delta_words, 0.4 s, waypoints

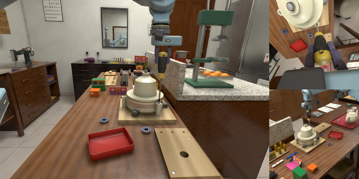R 90 57 544, 1 100 1, 100 -1 4, 31. Base. Camera 312, 1 31 95, 100 -2 0

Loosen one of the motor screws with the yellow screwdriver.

R right 6 down 4 near 13 ccw 49 close 30 B500500500
